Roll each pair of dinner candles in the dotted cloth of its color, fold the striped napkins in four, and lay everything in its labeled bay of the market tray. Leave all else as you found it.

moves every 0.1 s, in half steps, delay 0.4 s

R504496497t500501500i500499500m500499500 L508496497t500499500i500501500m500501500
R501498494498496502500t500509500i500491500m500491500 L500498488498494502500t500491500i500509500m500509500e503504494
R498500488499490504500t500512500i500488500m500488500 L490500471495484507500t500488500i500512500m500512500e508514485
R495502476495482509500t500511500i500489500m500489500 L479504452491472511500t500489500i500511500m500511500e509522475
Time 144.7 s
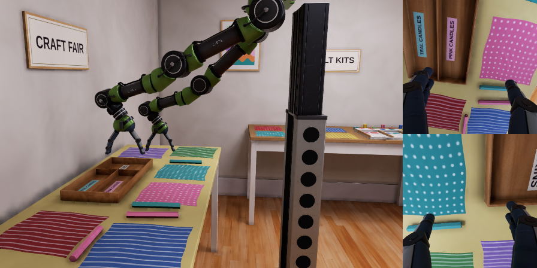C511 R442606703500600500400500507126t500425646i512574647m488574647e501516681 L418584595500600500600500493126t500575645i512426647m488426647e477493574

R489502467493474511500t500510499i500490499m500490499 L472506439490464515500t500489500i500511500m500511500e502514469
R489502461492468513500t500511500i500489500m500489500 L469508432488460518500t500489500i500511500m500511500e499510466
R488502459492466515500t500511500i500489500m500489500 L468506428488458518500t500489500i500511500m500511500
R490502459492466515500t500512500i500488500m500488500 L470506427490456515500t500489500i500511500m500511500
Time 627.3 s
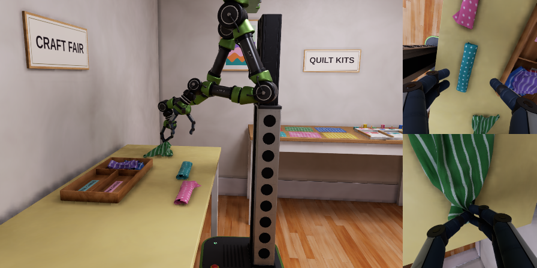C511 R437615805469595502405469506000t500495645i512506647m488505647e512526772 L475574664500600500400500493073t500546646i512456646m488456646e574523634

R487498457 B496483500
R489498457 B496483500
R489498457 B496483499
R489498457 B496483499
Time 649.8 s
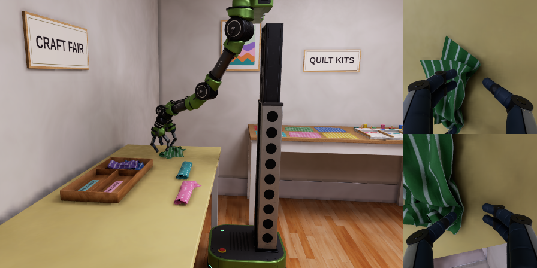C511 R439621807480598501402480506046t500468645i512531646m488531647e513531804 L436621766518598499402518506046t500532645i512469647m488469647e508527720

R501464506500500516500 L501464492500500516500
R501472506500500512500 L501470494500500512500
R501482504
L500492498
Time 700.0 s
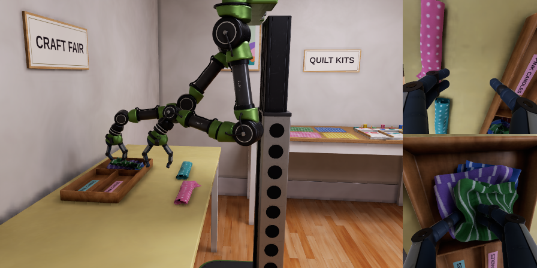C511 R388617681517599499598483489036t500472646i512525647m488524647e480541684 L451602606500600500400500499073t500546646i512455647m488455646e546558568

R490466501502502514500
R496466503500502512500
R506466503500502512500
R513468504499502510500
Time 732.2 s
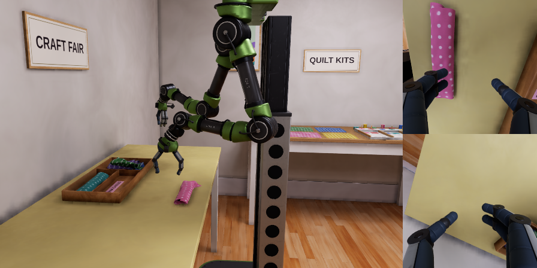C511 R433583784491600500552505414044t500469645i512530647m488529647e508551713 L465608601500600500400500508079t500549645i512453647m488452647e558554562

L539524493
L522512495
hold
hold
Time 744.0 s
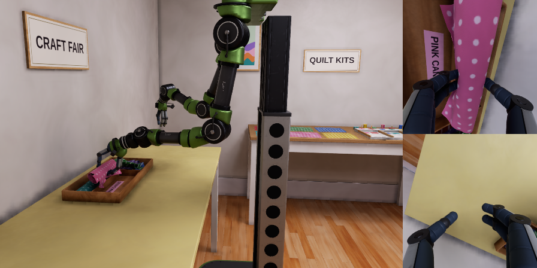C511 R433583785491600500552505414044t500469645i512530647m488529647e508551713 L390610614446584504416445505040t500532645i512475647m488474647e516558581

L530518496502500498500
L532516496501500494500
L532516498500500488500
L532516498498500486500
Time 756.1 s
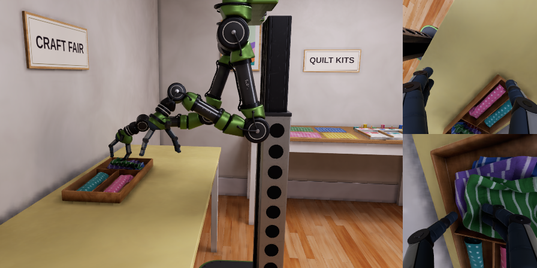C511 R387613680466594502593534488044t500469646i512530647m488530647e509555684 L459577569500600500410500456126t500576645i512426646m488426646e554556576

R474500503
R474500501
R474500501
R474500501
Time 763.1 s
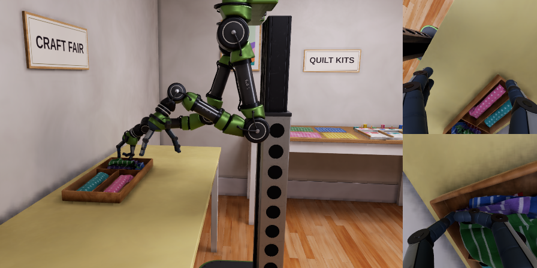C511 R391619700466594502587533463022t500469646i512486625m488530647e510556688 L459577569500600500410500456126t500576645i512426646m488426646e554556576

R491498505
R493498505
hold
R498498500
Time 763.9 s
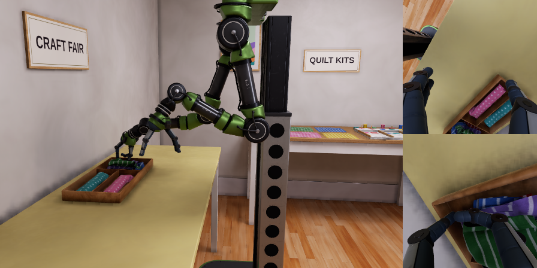C511 R388620701466594502587533463022t500469646i512486625m488530647e507555688 L459577569500600500410500456126t500576645i512426646m488426646e554556576

hold
R500500500
R498502502
R494502503
R492500503
R492500501
R490498501
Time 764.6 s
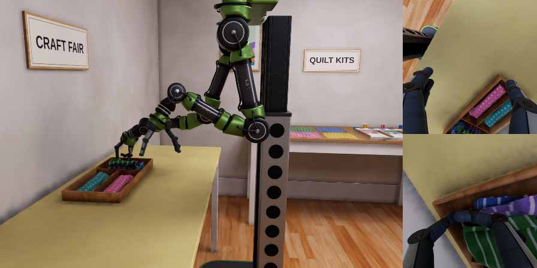C511 R388620701466594502587533463022t500469646i512486625m488530647e507555688 L459577569500600500410500456126t500576645i512426646m488426646e554556576

R490498501
R490498501
hold
hold
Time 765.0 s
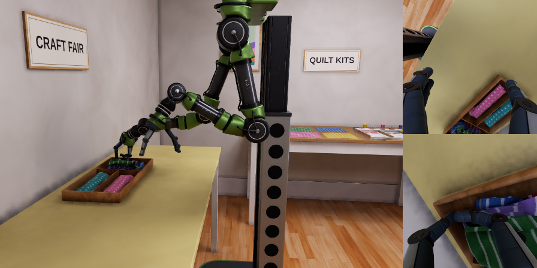C511 R386620701466594502587533463022t500469646i512486625m488530647e505554688 L459577569500600500410500456126t500576645i512426646m488426646e554556576

hold
R502488500
R504480499
R516478500
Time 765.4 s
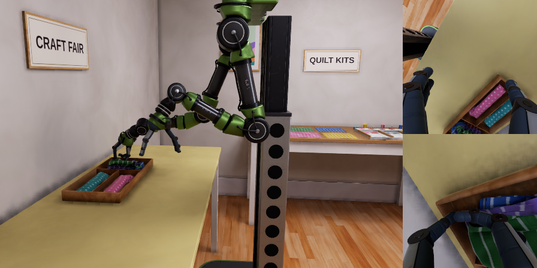C511 R385620701466594502587533463022t500469646i512486625m488530647e503554689 L459577569500600500410500456126t500576645i512426646m488426646e554556576

R528484496
R536494495
R533502493
R526514495
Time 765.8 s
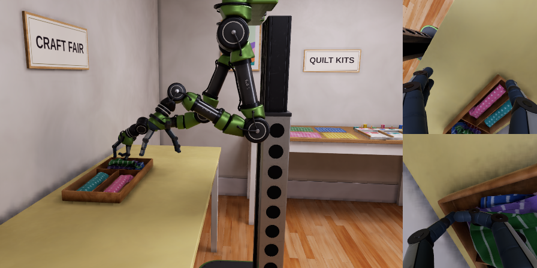C511 R385618701466594502587533463022t500469646i512486625m488530647e504554688 L459577569500600500410500456126t500576645i512426646m488426646e554556576

R515520494
R508520497
R504518497
R498512500
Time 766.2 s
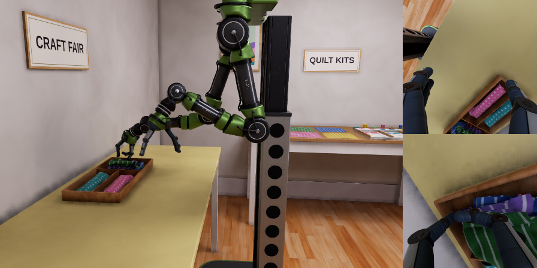C511 R390618701466594502587533463022t500469646i512486625m488530647e509556688 L459577569500600500410500456126t500576645i512426646m488426646e554556576

R494504501
R490500501
R490500503
R490498503
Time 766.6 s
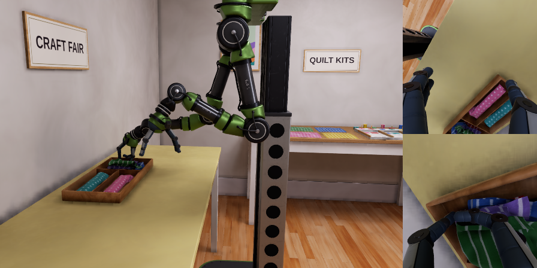C511 R391622700466594502587533463022t500469646i512486625m488530647e510556688 L459578569500600500410500456126t500576645i512426646m488426646e554556576

R492498503
R494498501
hold
hold
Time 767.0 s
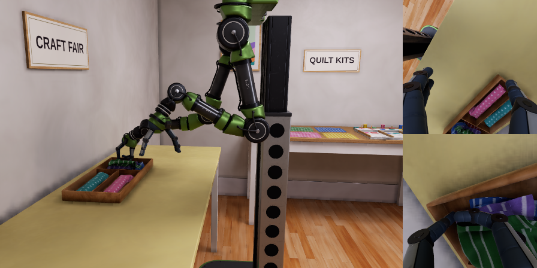C511 R390622700466594502587533463022t500469646i512486625m488530647e508555688 L459577569500600500410500456126t500576645i512426646m488426646e554556576

hold
R498498500
R494496501
R492496499
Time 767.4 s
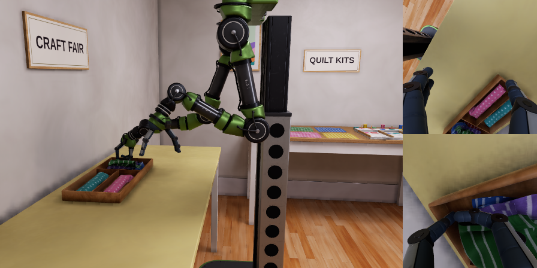C511 R388622701466594502587533463022t500469646i512486625m488530647e507555688 L459577569500600500410500456126t500576645i512426646m488426646e554556576

R492498499
R490498499
R490496499
R492492501
R494490503
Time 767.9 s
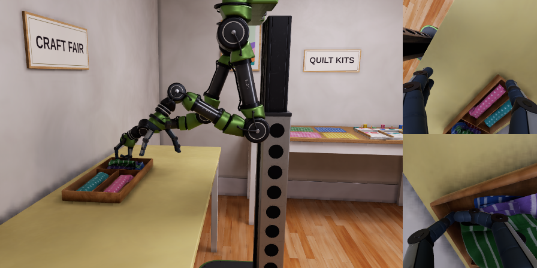C511 R387622700466594502587533463022t500469646i512486625m488530647e505554688 L459577569500600500410500456126t500576645i512426646m488426646e554556576

R499484504
R501474506
R505464507
R508456511
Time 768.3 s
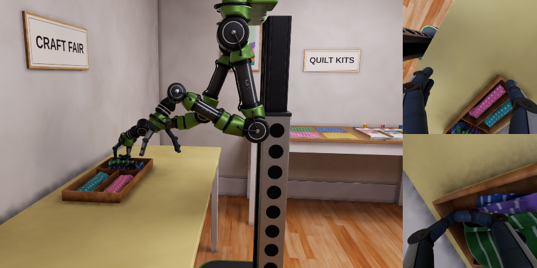C511 R385621700466594502587533463022t500469646i512486625m488530647e504554688 L459577569500600500410500456126t500576645i512426646m488426646e554556576

R512448515
R516444516
R514458512
hold
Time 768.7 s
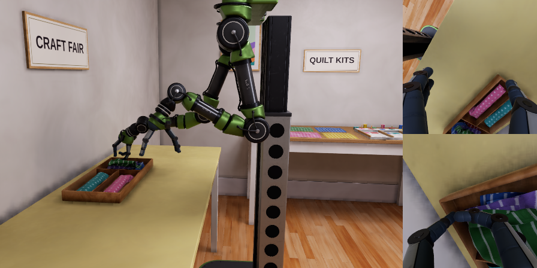C511 R385617702466594502587533463022t500469646i512486625m488530647e504554688 L459577569500600500410500456126t500576645i512426646m488426646e554556576

R504492501
hold
hold
R511482507500502498500i500522516
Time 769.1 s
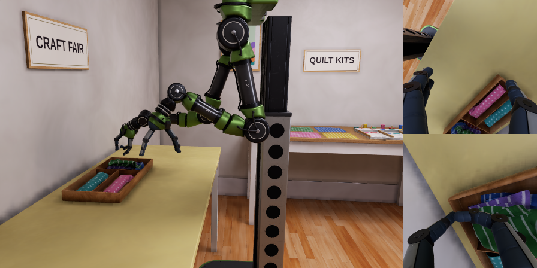C511 R387609704466594502587533463022t500469646i512486625m488530647e508555689 L459577569500600500410500456126t500576645i512426646m488426646e554556576

R522462515t500492500i500543521m500509500
R540438529497504496500t500483500i500558519m500517500
R557426537497506494500t500476500i500546510m500524500
R575426544497510492500t500473500i500539502m500527500
R585434549497512490500t500473500i500532500m500524500
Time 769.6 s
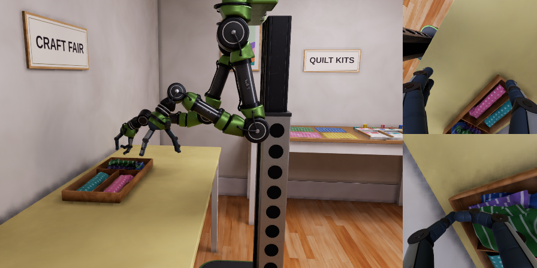C511 R388607705466594502587532463026t500469646i512495633m488530647e509556689 L459578569500600500410500456126t500576645i512426646m488426646e554556576

R593448550495516491500t500480500i500527499m500518500
R600460551495518491500t500488499m500514499
R604470553495518491500t500495499i500508499
R606474552497518490500
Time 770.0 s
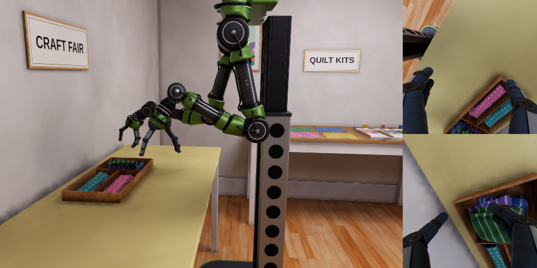C511 R396597710469595502587529459086t500446646i512547648m488552648e514557690 L459577569500600500410500456126t500576645i512426646m488426646e554556576

R606476552497518490500
R606476552496518488500
R606478552496518488500
R606478552497518490500
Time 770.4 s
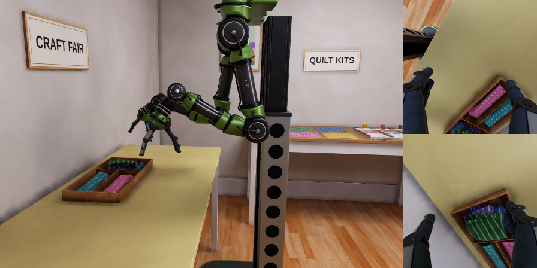C511 R413589719474596502583524450126t500426646i512573647m488573647e524559689 L459577569500600500410500456126t500576645i512426646m488426646e554556576

R606478552497518490500
R606476552497518490500
R606476552497518490500
R606478552496518488500
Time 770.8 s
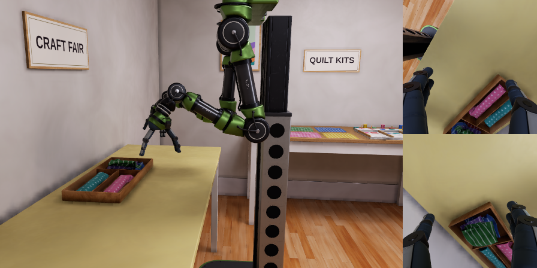C511 R434584730481598502578517440126t500425645i512574647m488574647e536560687 L459577569500600500410500456126t500576645i512426646m488426646e554556576

R597480549497516490500
R586482543497514490500
R565486532497512494500
R543490520
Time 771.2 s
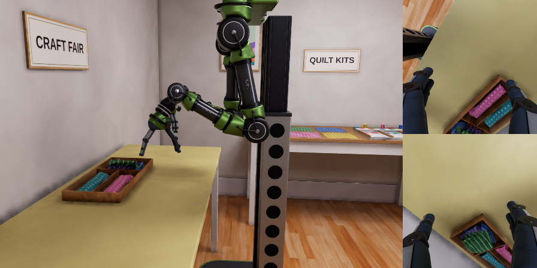C511 R450581738485599502573512432126t500425645i512574647m488574647e540559684 L459577569500600500410500456126t500576645i512426646m488426646e554556576

R523494509500504498500
hold
hold
hold
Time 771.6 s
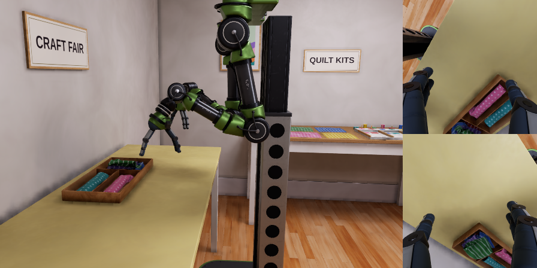C511 R465578745490600500567507426126t500425645i512574647m488574647e542559681 L459577569500600500410500456126t500576645i512426646m488426646e554556576

hold
hold
hold
hold
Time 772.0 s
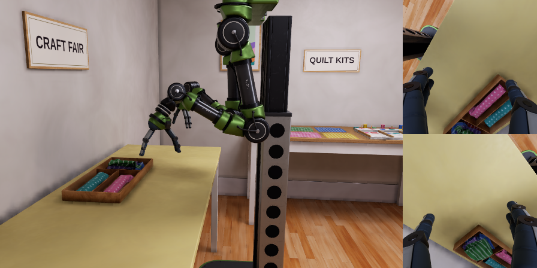C511 R468577747491600500566506425126t500425645i512574647m488574647e543559680 L459577569500600500410500456126t500576645i512426646m488426646e554556576

hold
hold
hold
hold
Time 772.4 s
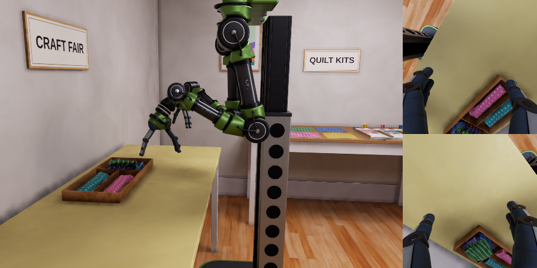C511 R468577747491600500566506425126t500425645i512574647m488574647e543559681 L459577569500600500410500456126t500576645i512426646m488426646e554556576

hold
hold
hold
hold
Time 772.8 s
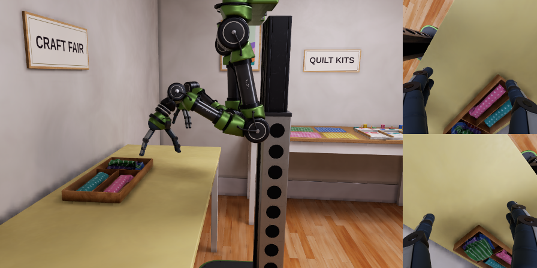C511 R468577747491600500566506425126t500425645i512574647m488574647e543559681 L459577569500600500410500456126t500576645i512426646m488426646e554556576

done
